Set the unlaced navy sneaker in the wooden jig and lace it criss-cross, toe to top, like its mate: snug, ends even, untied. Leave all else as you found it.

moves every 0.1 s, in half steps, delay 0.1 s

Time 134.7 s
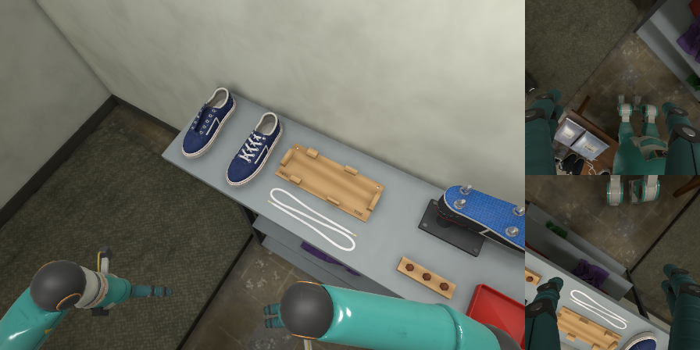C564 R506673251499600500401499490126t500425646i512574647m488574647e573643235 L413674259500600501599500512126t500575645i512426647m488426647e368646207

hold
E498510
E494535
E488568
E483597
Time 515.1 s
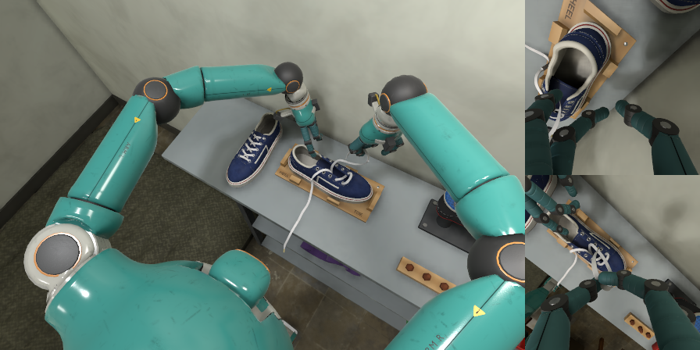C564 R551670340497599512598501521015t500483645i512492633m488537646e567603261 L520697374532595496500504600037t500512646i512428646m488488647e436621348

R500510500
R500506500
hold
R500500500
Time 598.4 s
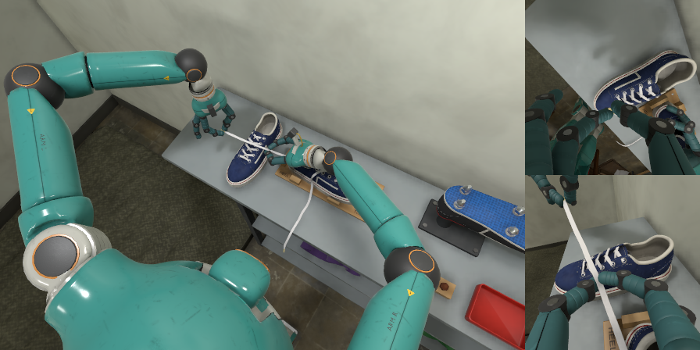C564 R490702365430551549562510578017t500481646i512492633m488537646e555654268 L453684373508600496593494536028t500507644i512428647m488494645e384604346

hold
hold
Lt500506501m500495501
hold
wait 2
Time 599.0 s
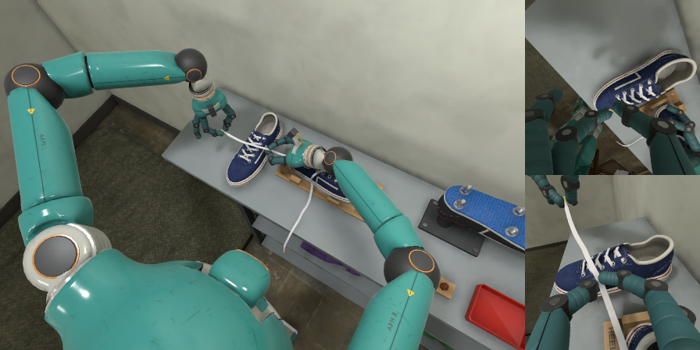C564 R490702365430551549562510578015t500483645i512492633m488537646e555654268 L453684373508600496593494536035t500511645i512428647m488490646e384604346

hold
hold
hold
hold
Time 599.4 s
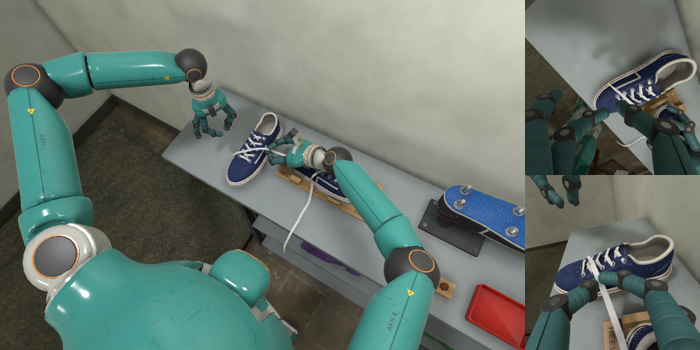C564 R490702365430551549562510578015t500483645i512492633m488537646e555654268 L453684373508600496593494536037t500513645i512428647m488489646e384604346

hold
R503490498497502499500 L498498501
R508478497494504499500 L497494502
R516462495492506495500e524444504 L495490503
R521450492487508494500 L493488504
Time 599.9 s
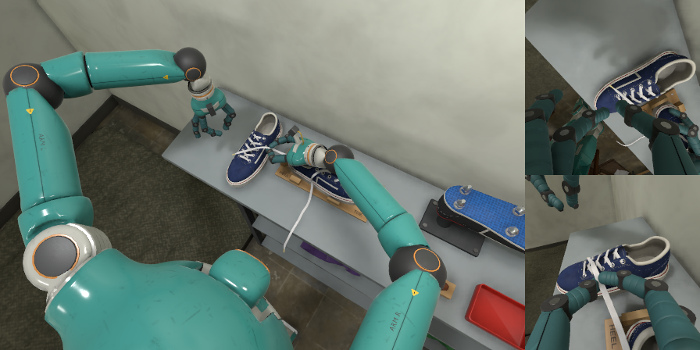C564 R492698364432554549564512576015t500483645i512492633m488537646e558648268 L452683373508600496593494536037t500513645i512428647m488489646e383603345

R529432489484510494500 L492484505
R534422486480512494500 L490486506
R539410482477514491500 L492486505
R542408480475516490500e517380489 L493488504
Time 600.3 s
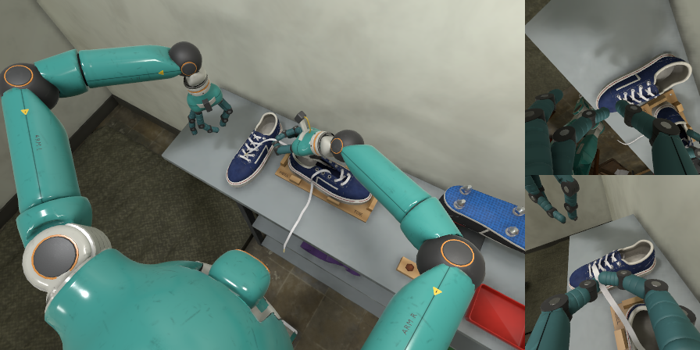C564 R499681361439564548572518567015t500483645i512492633m488537646e564627267 L450680375508600496593494536037t500513645i512428647m488489646e382602344

R547416473475518490500 L495490503
R554430466475518490500 L498494501
R560444457476520489500 L501496502
R567458448476520489500 L500496500
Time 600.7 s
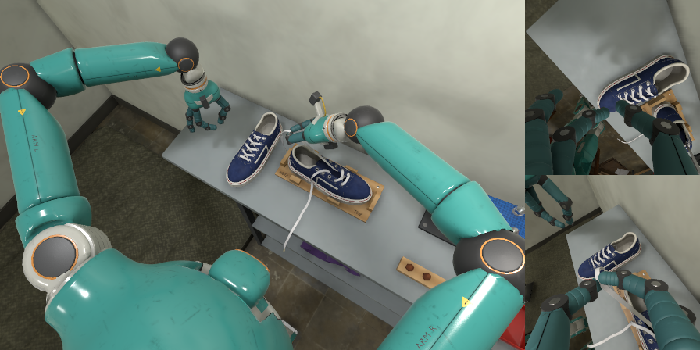C564 R511666354451576543582523552015t500483645i512492633m488537646e568606262 L450678375508600496593494536037t500513645i512428647m488489646e381602344

R572472442476520489500e519438452 L502496499
R573482439478520488500e518446450 L504496500
R568486443482518490500e516458454 L516498499499496498500
R560490450483516492500e514468458 L528500496500492496500
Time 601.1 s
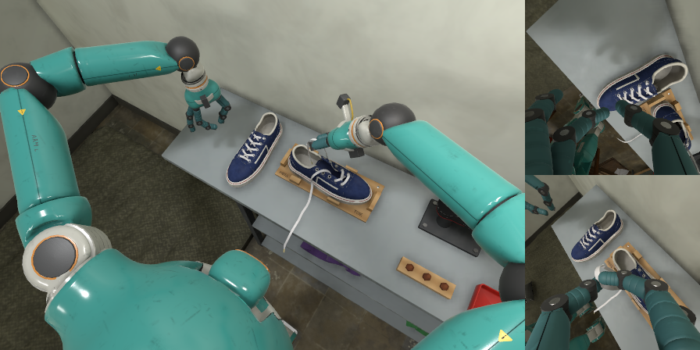C564 R526661341463585537590524536015t500483645i512492633m488537646e572594251 L451677375509600495593494537037t500513645i512428647m488489646e382602344

R550490459487512494500e510476467 L544504495501490494500
R538492466490508495500 L560506493501488494500
R527492476493504497500 L578506493500482493500e552500514
R521490484496502498500 L592508491501480490500e560500516
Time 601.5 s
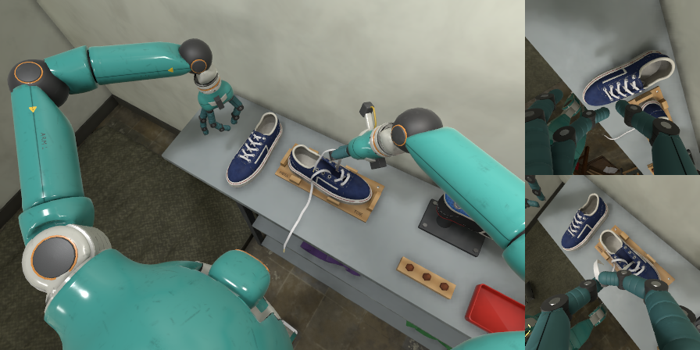C564 R534660333468589533593523528015t500483645i512492633m488537646e574591246 L462678374512599497589490544037t500513645i512428647m488489646e387602346

R514494489496504498500 L600510489500478488500e566506515
R510500494495506496500 L601512488498476489500
R506496498493510493500 L602506489500476488500
R502508499487516491500 L601514488500476488500
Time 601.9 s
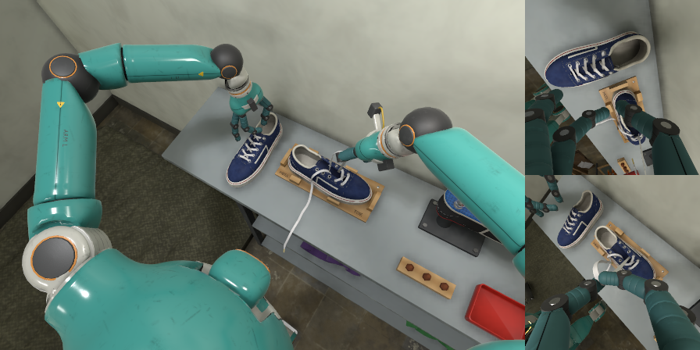C564 R538659331473591531595521522015t500483645i512492634m488537646e573588244 L486680371522598499578483560037t500513645i512428647m488489646e405604350

R499514503485520488500 L604512488499478487500
R499518506486522485500 L604510488497478488500
R497524507486522485500 L600514489497478488500
R496526505487520487500 L596516491497478488500
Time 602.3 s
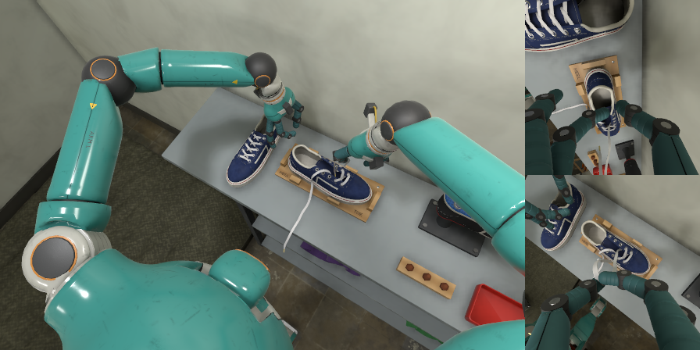C564 R538663332486596524599513505015t500483645i512492634m488537646e567585250 L509683369530595501565479573037t500513645i512428647m488489646e422608350

R497526502492516491500 L585522491498480489500
R498524504496512493500 L570526491499484491500
R498520501497506495500 L552526493500490493500
R498514501498502497500 L537526498500492496500
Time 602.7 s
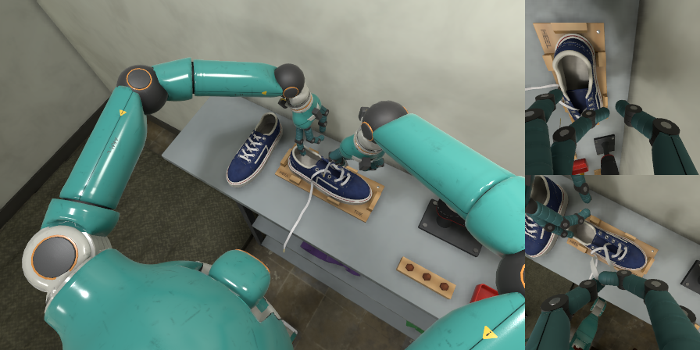C564 R537668332493598520600508495015t500483645i512492634m488537646e563584255 L525688367536593504554476580037t500513645i512428647m488489646e434613348

R498508501 L521524499
R500506500 L509520499501498497500e511504498
hold
L500502500
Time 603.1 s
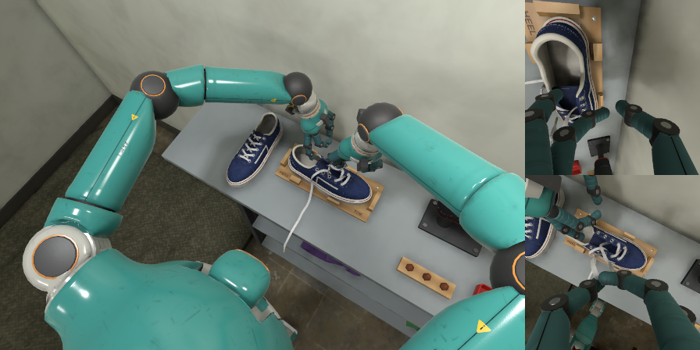C564 R537669333494598520600507495015t500483645i512492634m488537646e563585256 L527692367537593505552475582037t500513645i512428647m488489646e437615347

hold
hold
hold
hold
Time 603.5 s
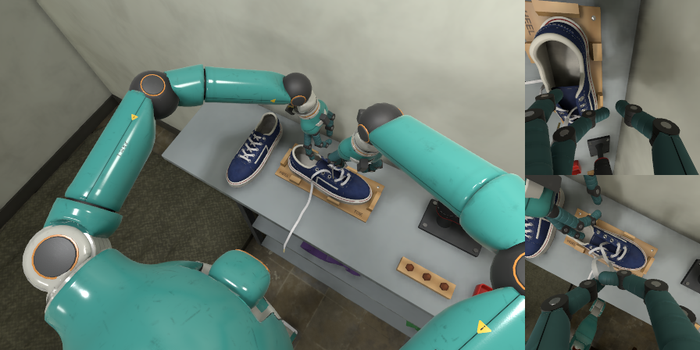C564 R537669333494598520600507495015t500483645i512492634m488537646e563585256 L527692367537593505552475582037t500513645i512428647m488489646e437615347

hold
hold
hold
hold
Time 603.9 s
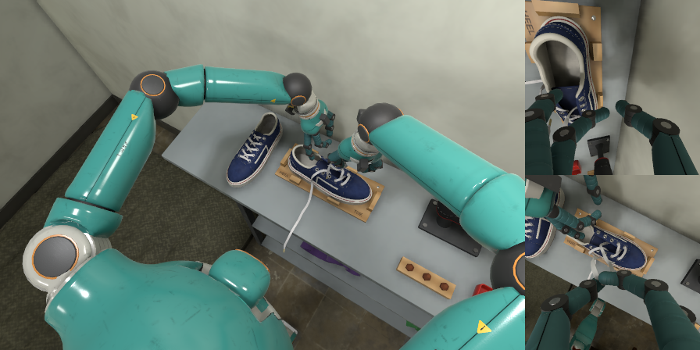C564 R537669333494598520600507495015t500483645i512492634m488537646e563585256 L527692367537593505552475582037t500513645i512428647m488489646e437615347

hold
hold
hold
hold
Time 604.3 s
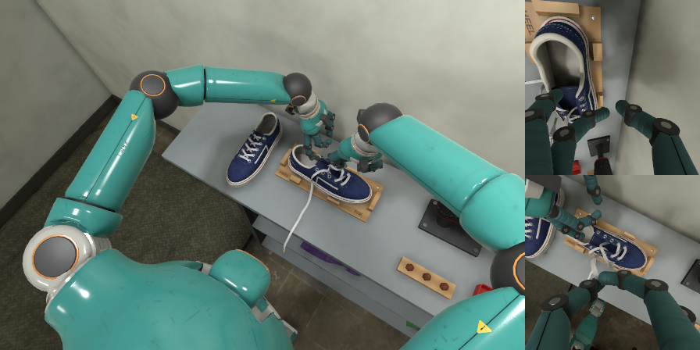C564 R537669333494598520600507495015t500483645i512492634m488537646e563585256 L527692367537593505552475582037t500513645i512428647m488489646e437615347

hold
hold
hold
hold
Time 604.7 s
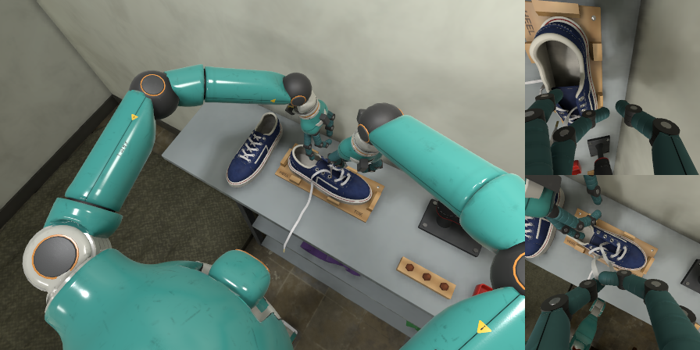C564 R537669333494598520600507495015t500483645i512492634m488537646e563585256 L527692367537593505552475582037t500513645i512428647m488489646e437615347

hold
hold
hold
hold
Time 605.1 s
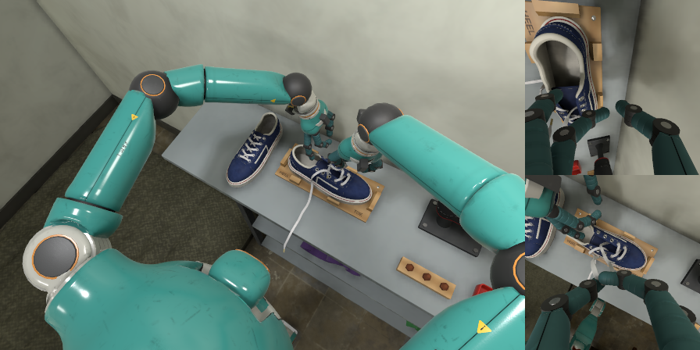C564 R537669333494598520600507495015t500483645i512492634m488537646e563585256 L527692367537593505552475582037t500513645i512428647m488489646e437615347

hold
hold
hold
hold
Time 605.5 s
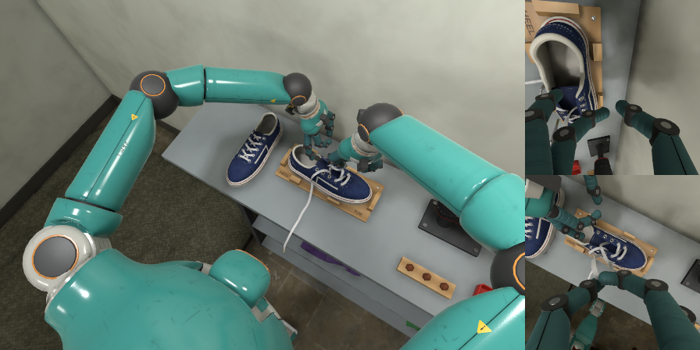C564 R537669333494598520600507495015t500483645i512492634m488537646e563585256 L527692367537593505552475582037t500513645i512428647m488489646e437615347

hold
hold
hold
hold
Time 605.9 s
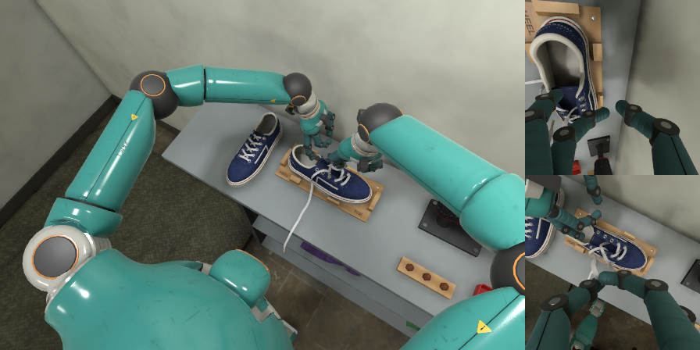C564 R537669333494598520600507495015t500483645i512492634m488537646e563585256 L527692367537593505552475582037t500513645i512428647m488489646e437615347

hold
hold
hold
hold
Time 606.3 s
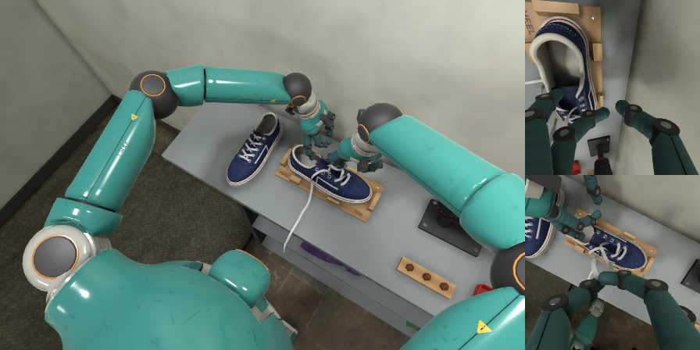C564 R537669333494598520600507495015t500483645i512492634m488537646e563585256 L527692367537593505552475582037t500513645i512428647m488489646e437615347

hold
hold
hold
hold
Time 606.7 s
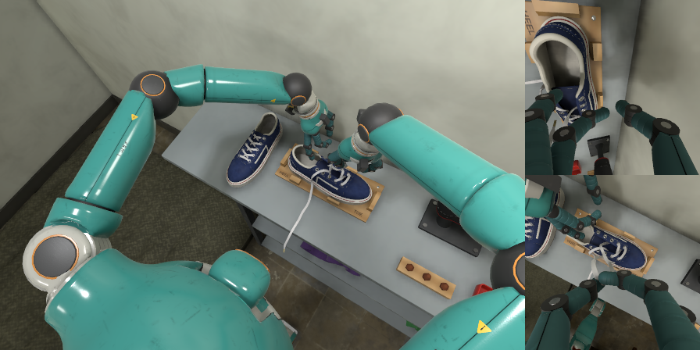C564 R537669333494598520600507495015t500483645i512492634m488537646e563585256 L527692367537593505552475582037t500513645i512428647m488489646e437615347

hold
hold
hold
hold
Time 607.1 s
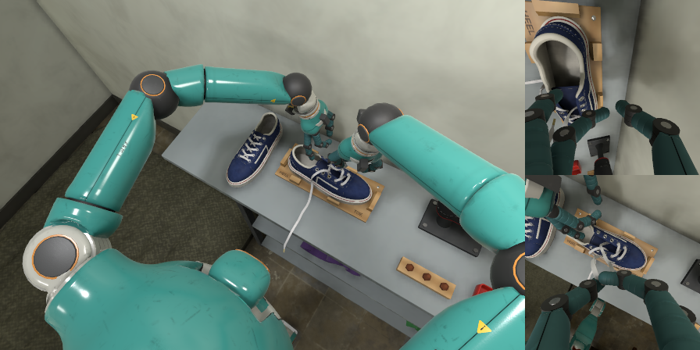C564 R537669333494598520600507495015t500483645i512492634m488537646e563585256 L527692367537593505552475582037t500513645i512428647m488489646e437615347

hold
hold
hold
hold
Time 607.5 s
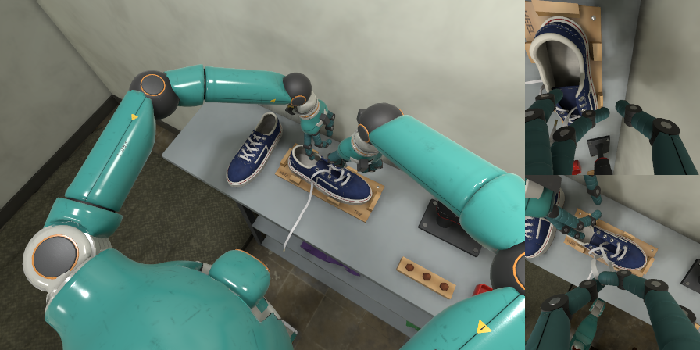C564 R537669333494598520600507495015t500483645i512492634m488537646e563585256 L527692367537593505552475582037t500513645i512428647m488489646e437615347

hold
hold
hold
hold
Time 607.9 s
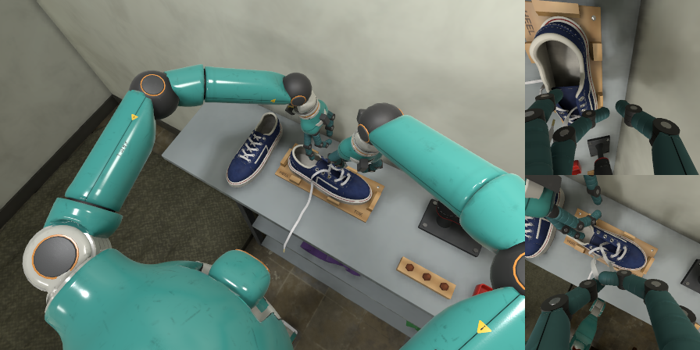C564 R537669333494598520600507495015t500483645i512492634m488537646e563585256 L527692367537593505552475582037t500513645i512428647m488489646e437615347

hold
hold
hold
hold
hold
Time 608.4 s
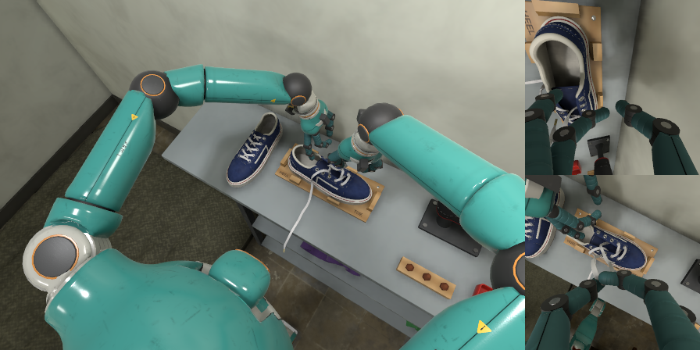C564 R537669333494598520600507495015t500483645i512492634m488537646e563585256 L527692367537593505552475582037t500513645i512428647m488489646e437615347

hold
hold
hold
R501500502
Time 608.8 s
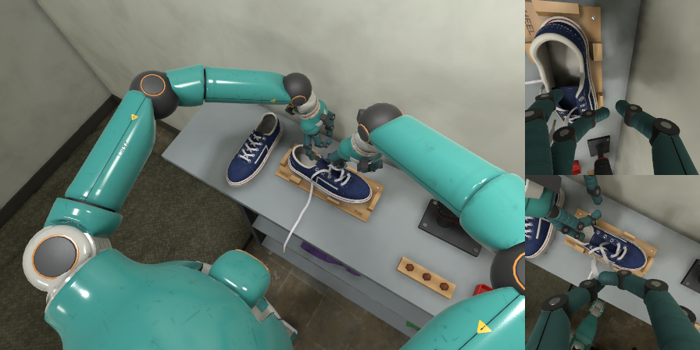C564 R537669333494598520600507495015t500483645i512492634m488537646e563585256 L527692367537593505552475582037t500513645i512428647m488489646e437615347

hold
R499500503
R500502504
R502502503
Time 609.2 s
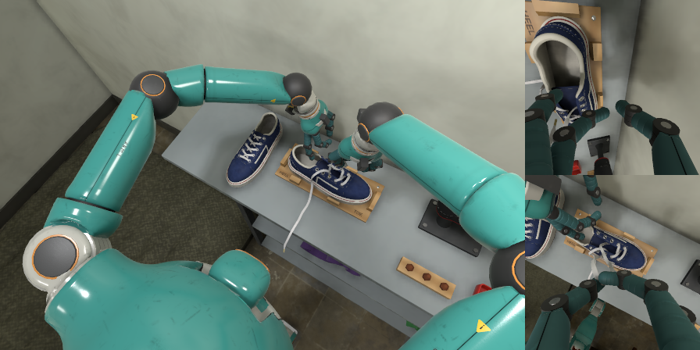C564 R537669333494598520600507495015t500483645i512492634m488537646e563585256 L527692367537593505552475582037t500513645i512428647m488489646e437615347

R502502503
R503502505
R503504505
R502504503
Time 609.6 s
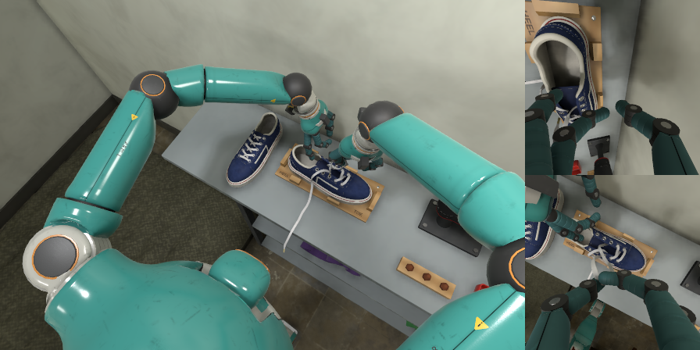C564 R538670334494598520600507495015t500483645i512492634m488537646e563586257 L527692367537593505552475582037t500513645i512428647m488489646e437615347

R500504504
hold
R501504502
hold
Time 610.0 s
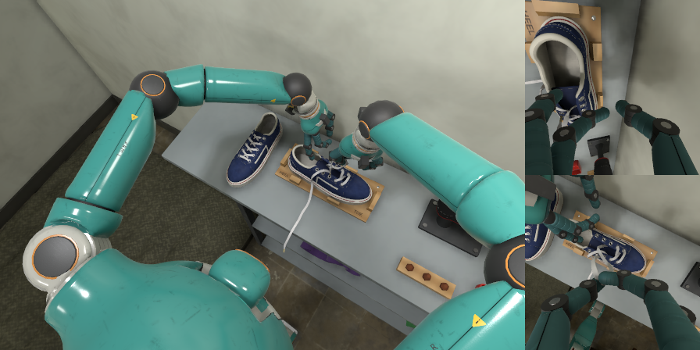C564 R538670335494598520600507495015t500483645i512492634m488537646e563587257 L527692367537593505552475582037t500513645i512428647m488489646e437615347

hold
hold
hold
hold
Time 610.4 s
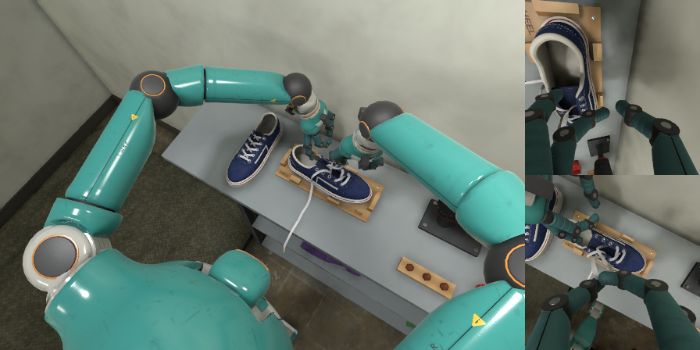C564 R538671335494598520600507495015t500483645i512492634m488537646e563587257 L527692367537593505552475582037t500513645i512428647m488489646e437615347

hold
hold
hold
hold
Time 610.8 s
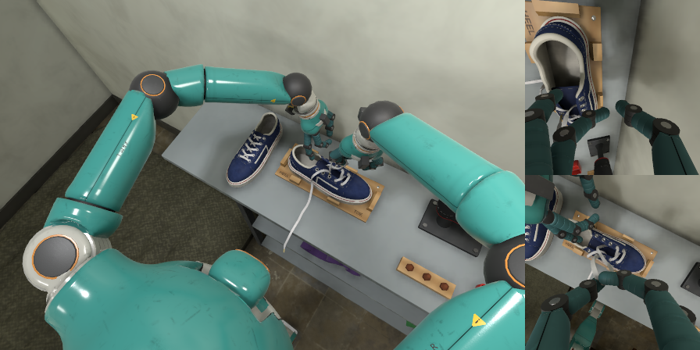C564 R538671335494598520600507495015t500483645i512492634m488537646e563587257 L527692367537593505552475582037t500513645i512428647m488489646e437615347

hold
R502502499
hold
hold
